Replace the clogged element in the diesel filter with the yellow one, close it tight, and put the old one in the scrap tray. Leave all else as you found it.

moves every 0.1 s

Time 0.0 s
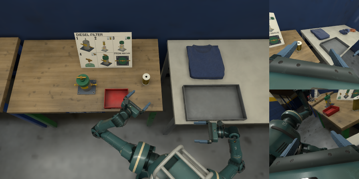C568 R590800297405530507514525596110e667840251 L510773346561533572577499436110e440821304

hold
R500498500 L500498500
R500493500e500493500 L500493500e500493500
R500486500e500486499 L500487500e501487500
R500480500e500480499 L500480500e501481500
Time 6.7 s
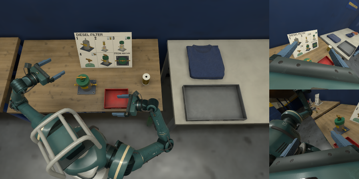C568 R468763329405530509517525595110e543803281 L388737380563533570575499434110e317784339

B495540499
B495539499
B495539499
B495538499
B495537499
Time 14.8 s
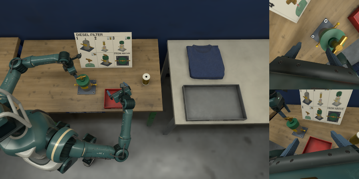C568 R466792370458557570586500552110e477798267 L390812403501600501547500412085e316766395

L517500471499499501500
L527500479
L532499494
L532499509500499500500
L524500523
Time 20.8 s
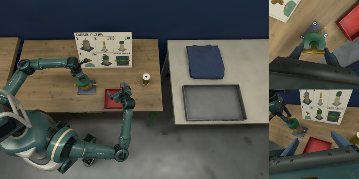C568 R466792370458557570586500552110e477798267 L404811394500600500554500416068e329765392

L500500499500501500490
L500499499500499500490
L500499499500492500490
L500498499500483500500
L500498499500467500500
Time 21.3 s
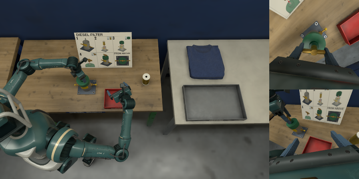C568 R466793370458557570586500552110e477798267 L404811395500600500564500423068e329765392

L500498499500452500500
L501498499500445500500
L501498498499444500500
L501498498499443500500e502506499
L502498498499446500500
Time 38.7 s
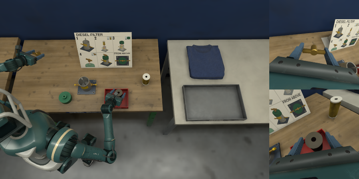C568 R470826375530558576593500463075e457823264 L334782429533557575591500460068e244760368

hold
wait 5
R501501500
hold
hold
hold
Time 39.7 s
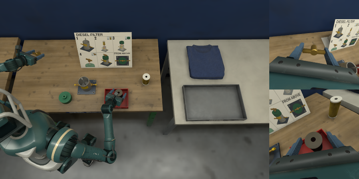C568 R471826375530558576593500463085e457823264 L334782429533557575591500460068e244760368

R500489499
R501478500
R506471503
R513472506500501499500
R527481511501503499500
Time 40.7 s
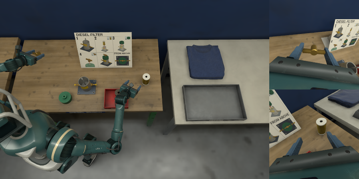C568 R497815386538555575589500455085e465815278 L334782428533557575591500460068e244760368

R542503516502505499500
R531503512502504499500
R517502507
R507501503
hold
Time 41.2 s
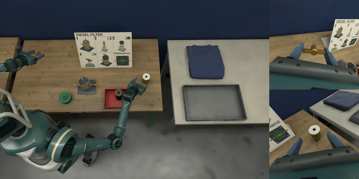C568 R511816392542553574587500451085e466813285 L334782429533557575591500460068e244760368

hold
hold
R502503504500500500493
R506506509
R509509514
R510512516
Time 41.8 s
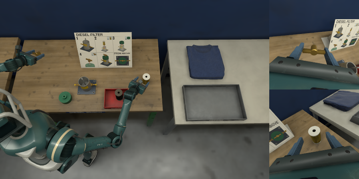C568 R514818396542553574587500451078e466812288 L334782429533557575591500460068e244760368

R510513518
R511512518
R511512517
R511511516
R509510514
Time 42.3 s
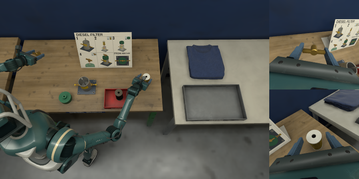C568 R519825405542553574587500451078e465810298 L334782429533557575591500460068e244760368

R507507511500501499460
R504504506500501499460
R502502503500500500460
R501501500500500500460
R500500500500500500460
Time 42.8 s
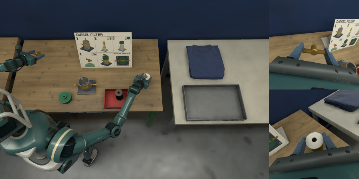C568 R521827409542552574587500450055e464808302 L334782428533557575591500460068e244760368

R500500500500500500490
R500500500500500500490
R500500500500500500490
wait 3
R500491500
R498482500
R491473499500498500500
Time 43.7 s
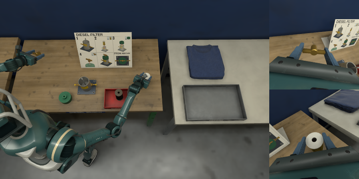C568 R521824409542553574587500450054e464808302 L334782429533557575591500460068e244760368

R481472498500495500500
R468474498501492500500
R456478498500490500500
R449480497500488501500
R446481497500487501500
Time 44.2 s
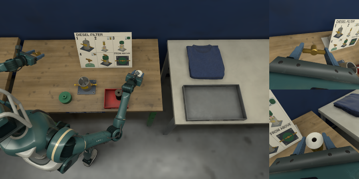C568 R503810407531552579593500464054e466809296 L334782429533557575591500460068e244760368

R446481496500487500500
R445481496500487500500
R445481497500487501500e497503499
R445481497500487501500e496503503
R445481496500487500500
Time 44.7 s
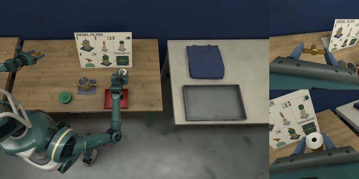C568 R474800405512552584599500486054e465811294 L334782429533557575591500460068e244760368

R445481496500487500500
R445481496500487500500
R446480495500487501500
R446480495500487501500
R446480495500487500500
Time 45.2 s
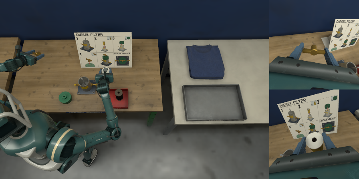C568 R445790402492552585600500509054e464810299 L334782429533557575591500460068e244760368

R445480495500487500500
R446481495500487500500
R446482495500487500500
R448483495500488500500
R453489495500491501500e485498522
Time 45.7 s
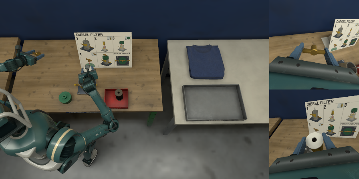C568 R416780398473552581595499532054e460806311 L334782429533557575591500460068e244760368

R460497495500494501500e484502517
R471502497500496500500
R482504498
R490504499
R495503499
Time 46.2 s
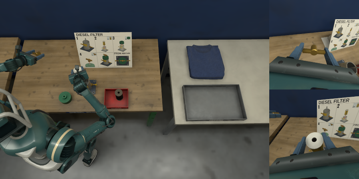C568 R402780397468552579593500538054e454808316 L334782429533557575591500460068e244760368

hold
hold
R500500500
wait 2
R499504500
R499509500
R499514500
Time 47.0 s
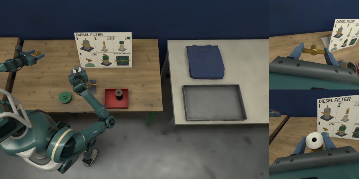C568 R402783397468552579593500538054e454809315 L334782429533557575591500460068e244760368

R499518500
R499525500
R500531500
R500536500
R501540499
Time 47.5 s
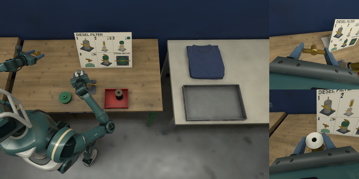C568 R401797397468552579593500538054e453816307 L334782429533557575591500460068e244760368

R501541499
R501540499
R500535499
R500528499
R500519500
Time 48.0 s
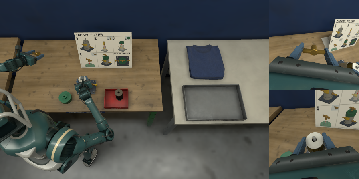C568 R402815397468552579593500538054e452823296 L334782429533557575591500460068e244760368

R500511500
R500506500
hold
hold
hold
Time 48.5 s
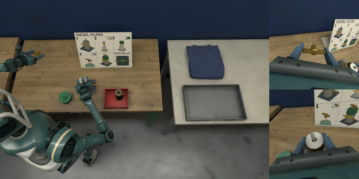C568 R402819397468552579593500538054e451824294 L334782428533557575591500460068e244760368

R499502500499500500518
hold
R500500500
hold
R500496497500500500538
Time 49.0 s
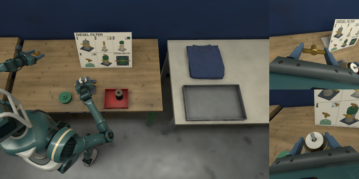C568 R402819397468552579593500538077e451824294 L334782428533557575591500460068e244760368

R502489494
R504480490
R504474485500499500500
R500475479500497500500
R492480473499495500500
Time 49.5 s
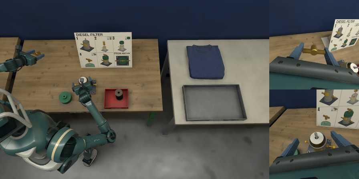C568 R402808389466552578592500540110e455821293 L334782429533557575591500460068e244760368

R484486467499493500500
R477493463498490499500
R472503465498488499500
R470514471498487499500
R469525478499487499500
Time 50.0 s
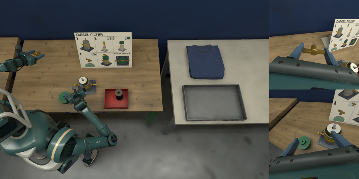C568 R389809371453555569582499557110e458821288 L334782429533557575591500460068e244760368

R469534485499488499500
R470539489498488499500
R470540489498488499500
R474536490499489500500
R479529492499492500500
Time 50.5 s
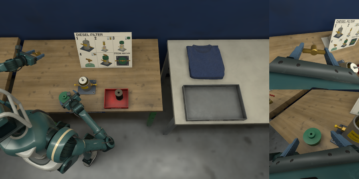C568 R374829366440557556568500573110e453826282 L334782428533557575591500460068e244760368

R486519495499495500500
R493509497499497500500
hold
R500500500
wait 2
R497505503
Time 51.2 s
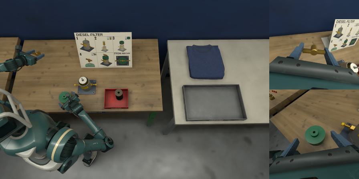C568 R371832365438558554566500575110e451827282 L334782429533557575591500460068e244760368

R493511506
R490516509
R488519510
R487521511
R487521511
